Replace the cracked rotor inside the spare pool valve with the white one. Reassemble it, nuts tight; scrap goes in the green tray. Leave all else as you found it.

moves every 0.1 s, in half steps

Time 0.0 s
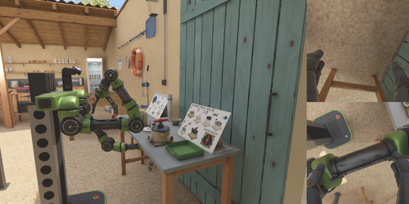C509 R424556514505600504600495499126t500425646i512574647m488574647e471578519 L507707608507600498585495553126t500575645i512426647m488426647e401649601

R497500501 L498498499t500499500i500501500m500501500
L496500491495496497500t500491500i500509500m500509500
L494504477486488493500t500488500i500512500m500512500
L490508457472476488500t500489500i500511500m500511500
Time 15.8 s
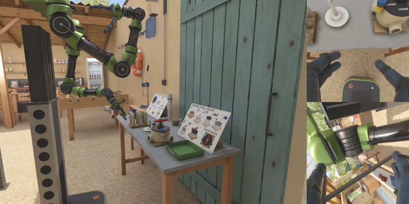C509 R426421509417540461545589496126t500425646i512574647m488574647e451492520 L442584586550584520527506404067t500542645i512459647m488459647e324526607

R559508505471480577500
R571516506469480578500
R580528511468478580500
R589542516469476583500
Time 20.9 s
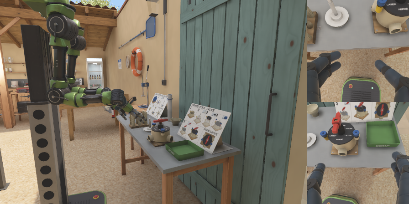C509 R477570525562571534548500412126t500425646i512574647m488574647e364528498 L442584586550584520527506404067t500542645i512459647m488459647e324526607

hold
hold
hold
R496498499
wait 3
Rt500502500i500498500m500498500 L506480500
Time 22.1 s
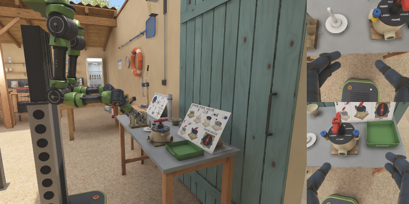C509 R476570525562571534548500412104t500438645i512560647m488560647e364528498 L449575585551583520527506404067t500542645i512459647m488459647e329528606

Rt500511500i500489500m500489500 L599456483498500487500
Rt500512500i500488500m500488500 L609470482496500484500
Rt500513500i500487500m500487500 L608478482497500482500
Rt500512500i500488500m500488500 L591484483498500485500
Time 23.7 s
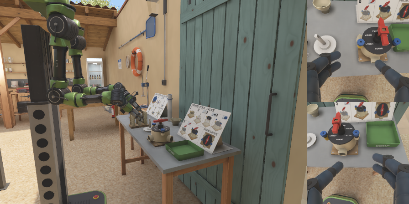C509 R476570525562571534548500412057t500462645i512537647m488537647e364528498 L474569581562577518528500404067t500542645i512459647m488459647e349530602

hold
L498500499
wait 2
B501497501
B506487506
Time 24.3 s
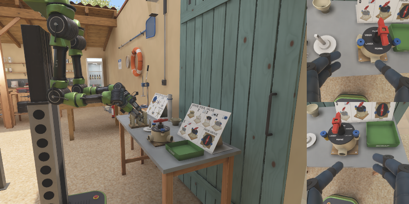C509 R477570525562571534548500412057t500462645i512537647m488537647e364528497 L474569581562577518528500404067t500542645i512459647m488459647e349530602

B512474512
B518462517
B522453520
B525448522
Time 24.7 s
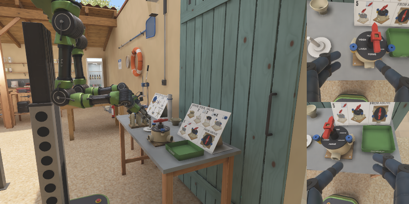C509 R490570518560571537552500415057t500462645i512537647m488537647e378528486 L485569573561577522533500406067t500542645i512459647m488459647e358530590

B525447522
B523451521
B520459518
B514470514
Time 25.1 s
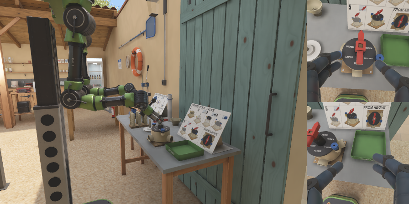C509 R508571509558571541557500418058t500462645i512537647m488537647e397528471 L499569564559577525539501408067t500542645i512459647m488459647e371530573

B508483508
hold
hold
hold
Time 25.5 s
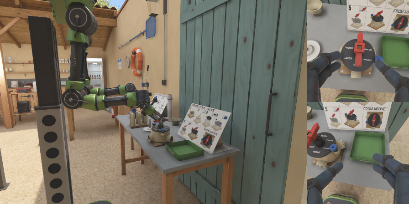C509 R509570510558571541558500419058t500462645i512537647m488537647e400528468 L499569564559577526540500408067t500542645i512459647m488459647e373530570

hold
hold
hold
hold
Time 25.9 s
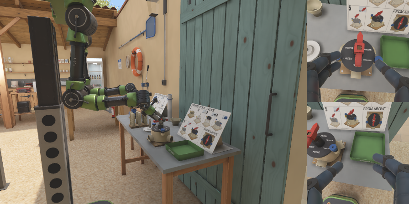C509 R509570509558571541558500419058t500462645i512537647m488537647e401528468 L500569564559577526540500408067t500542645i512459647m488459647e373530570

hold
hold
hold
hold
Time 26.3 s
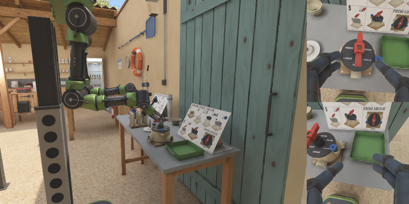C509 R509570509558571541558500419058t500462645i512537647m488537647e401528468 L499569564559577526540500408067t500542645i512459647m488459647e373530570

hold
hold
L510510502498500506500t500495500i500505500m500505500
L519522506495500511500
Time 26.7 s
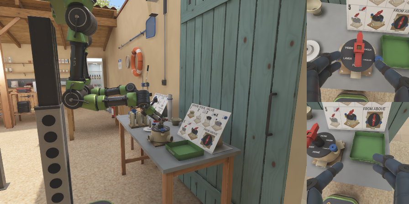C509 R509570509558571541558500419058t500462645i512537647m488537647e401528468 L500570564558578525540500408063t500540645i512461647m488461647e374530570

L536538513491500520500t500495500i500505500m500505500
L548548519489500526500t500495500i500505500m500505500
L555556519487500529500t500495500i500505500m500505500
L552556520487500529500t500495500i500505500m500505500
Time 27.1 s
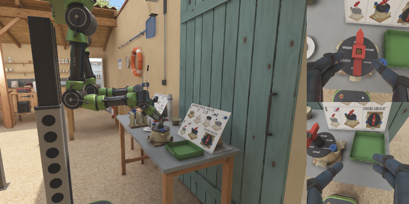C509 R509570509558571541558500419058t500462645i512537647m488537647e401528468 L507578567548585521540500408053t500535645i512466647m488466647e387529570

L543546517489500526500t500495500i500505500m500505500
L532534512489500519500t500495500i500505500m500505500
L518518508t500495500i500505500m500505500
Lt500495500i500505500m500505500
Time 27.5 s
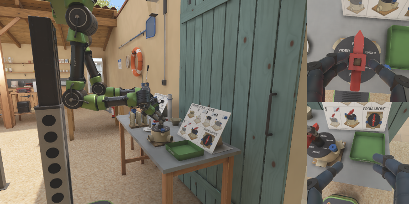C509 R509570509558571541558500419058t500462645i512537647m488537647e401528468 L514585569536592515540500408040t500529645i512472647m488472647e400526571

Lt500495500i500505500m500505500
Lt500495500i500505500m500505500
Lt500495500i500505500m500505500
Lt500495500i500505500m500505500
Lt500499500i500501500m500501500
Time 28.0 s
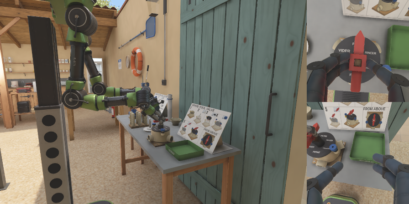C509 R509570509558571541558500419058t500462645i512537647m488537647e401528468 L514585569536592515540500408029t500523646i512477647m488477647e400526572

Lt500495498i500504498m500504498
Lt500490496i500508497m500508497
Lt500487495i500510497m500510497
L498488499
L498468499i500510497m500510497
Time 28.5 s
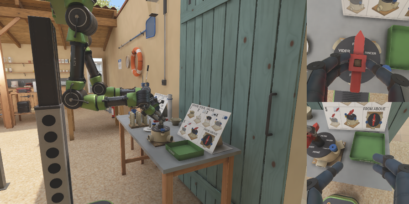C509 R509570509558571541558500419058t500462645i512537647m488537647e401528468 L514585569536592515540500408027t500522645i512478646m488478646e400526572

L495452502
L491446507500502500500
L475456522500508500500
L457476544499514502500
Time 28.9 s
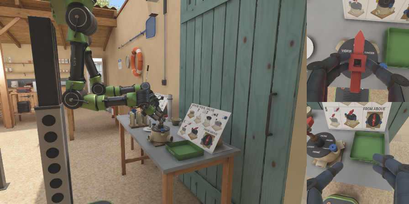C509 R509570509558571541558500419058t500462645i512537647m488537647e401528468 L513577570536592515538500408027t500522645i512478646m488478646e399526572

L434494567501522503500
L419508587501526503500
L411516594499530502500
L408520595499530502500
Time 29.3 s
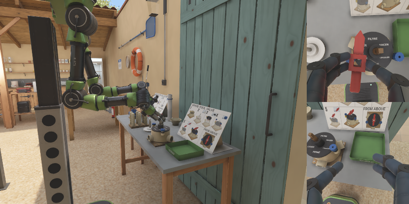C509 R509570509558571541558500419058t500462645i512537647m488537647e401528468 L501577583537592510525500403027t500522645i512478646m488478646e391528574

L415530590499528502500
L424542578500524500500
L437560564500520500500
L451578548501516503500
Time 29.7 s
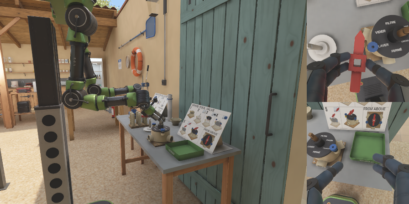C509 R509570509558571541558500419058t500462645i512537647m488537647e401528468 L488584596538592503510499401027t500522645i512478646m488478646e386529576

L466596533501510503500
L480612520
L490624509
L495628502
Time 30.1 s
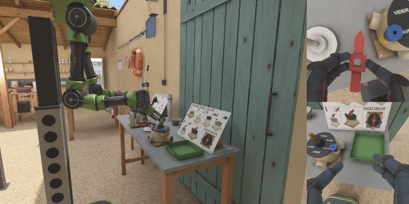C509 R509570509558571541558500419058t500462645i512537647m488537647e401528468 L484602601537593502506500400027t500522645i512478646m488478646e388528578

L496618500
L496600498
L496576498
L498556499
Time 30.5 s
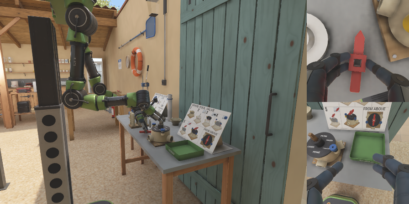C509 R509570509558571541558500419058t500462645i512537647m488537647e401528468 L484620601537593502506500400027t500522645i512478646m488478646e395526582

L496536498
L498518499
hold
hold
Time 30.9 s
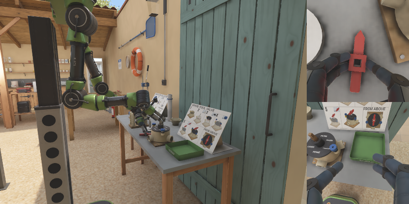C509 R509570509558571541558500419058t500462645i512537647m488537647e401528468 L484625601537593502506500400027t500522645i512478646m488478646e398525584

hold
L498500499500502500500t500492498i500508498m500508498
Lt500497499i500503499m500503499
Lt500501500i500499500m500499500
Lt500502500i500498500m500498500
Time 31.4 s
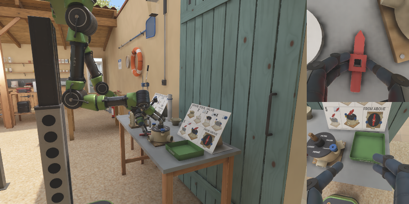C509 R509570509558571541558500419058t500462645i512537647m488537647e401528468 L484625601537593502505500400029t500523645i512477646m488477646e398525584

Lt500503500i500496500m500496500
R499500502499502502500 L497496501t500503500i500495500m500495500
R501502513499512508500 L494478499t500512500i500488500m500485500
R504506530499524517500 L492454499500502500500t500512500
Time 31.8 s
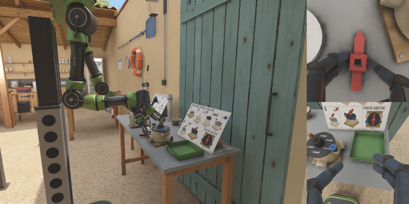C509 R509570510557572540556500417058t500462645i512537647m488537647e401528468 L483624601537593502505500400040t500528645i512471647m488471646e398525583

R506510551499540528500 L497422492505510504500i500492500m500491500
R511512566497554536500 L506398485509518510500
R514514578497564542500 L521382481513528516500
R516516583498568545500 L533378475514536519500
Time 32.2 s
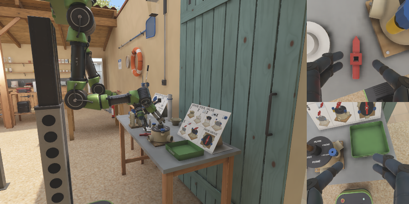C509 R511573519551583523531507405058t500462645i512537647m488537647e405529465 L484609599533594502496504400057t500537645i512464647m488463646e393527580

R518516589499570548500 L543384471516540522500
R518518589499570548500 L551398463517544525500
R516518588499570548500 L557422453519546528500
R515524585500570546500 L563448445519546528500
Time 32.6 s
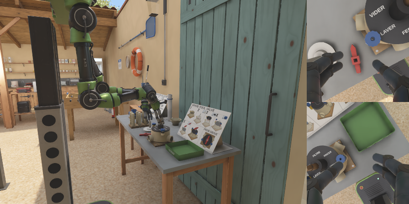C509 R514577533532595504489508401058t500462645i512537647m488537647e420530470 L492592594521598505471511405057t500537645i512463647m488463646e404524580

R516538579499568543500 L559472445516542524500
R515550572500562541500 L549486454512534518500
R512554558499550532500 L531494470
R506550542500536524500 L513498484504510506500
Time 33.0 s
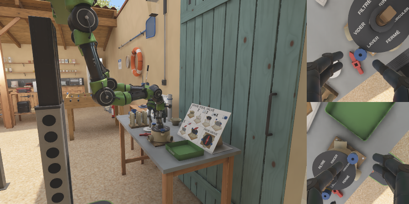C509 R517585545508600496454500411058t500462645i512537647m488537647e434527481 L501589586511599510451514414057t500537645i512463647m488463646e419517579

R500532524501522513500
R497516512
hold
R498500499500500500500
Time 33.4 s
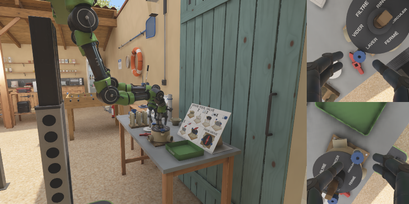C509 R517589549502600496445497416058t500462645i512537647m488537647e437526484 L501589585510599510450514415057t500537645i512463647m488463646e420516579

L498498499
hold
R500502500t500505500i500495500m500495500 L498502499t500495500i500505500m500505500
R500510500499500502500 L498510499497500501500
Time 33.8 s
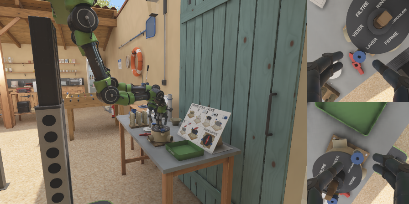C509 R517589549501600495446497416057t500462645i512537647m488537647e437526484 L501589585510599510450514415057t500537645i512464647m488463646e420516579

R500518500498500504500t500505500i500495500m500495500 L498518499497500503500i500505500
R500526500498500506500t500505500i500495500m500495500 L497526501496500505500t500496500i500505500m500505500
R500530500497500507500t500505500i500495500m500495500 L498530499498500506500t500496500i500505500
R500530500497500507500t500505500i500495500m500495500 L500532500498500506500t500496500i500505500m500504500
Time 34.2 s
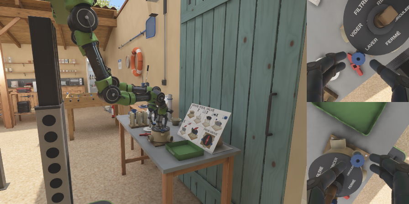C509 R517593549499600494446494416043t500469645i512530647m488530647e440525486 L501593585508599508449511415044t500531645i512470647m488469646e423515580

R500528500498500506500t500505500i500495500m500495500 L498528499498500506500t500496500i500505500m500504500
R500524500498500504500t500505500i500495500m500495500 L498522499t500496500i500505500m500504500
R498516499498500504500t500505500i500495500m500495500 L496514498t500496500i500505500m500504500
Rt500505500i500495500m500495500 L496508498499500502500t500496500i500505500m500504500
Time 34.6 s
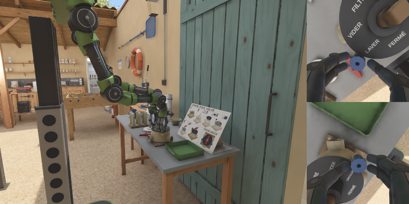C509 R518598549495600493446491416032t500475645i512524647m488524647e442524488 L501598585505600507449509414034t500526645i512476647m488474646e426512580

Rt500505500i500495500m500495500 Lt500496500i500505500m500504500
R498500499t500505500i500495500m500495500 Lt500496500i500505500m500504500
Rt500499500i500495500m500495500 Lt500496500i500505500m500504500
Rt500501500i500499500m500499500 Lt500496500i500502500m500504500
Rt500509497i500494498m500493498 Lt500501501i500500499m500504501
